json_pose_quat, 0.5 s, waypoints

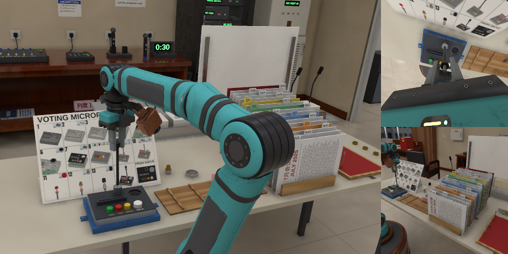R 342 194 222, 0 0 -100, 74 -68 -1, 26. Base. Camera -781 103 737, 92 -12 -37, -10 -99 7
{"arm": {"position": [0.342, 0.194, 0.222], "rotation": [0.003, -0.916, -0.401, 0.001], "gripper": 0.026}, "base": [0.000, 0.000, 0.000]}

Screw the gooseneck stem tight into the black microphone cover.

{"arm": {"position": [0.343, 0.194, 0.220], "rotation": [0.003, -0.670, -0.742, 0.004]}}
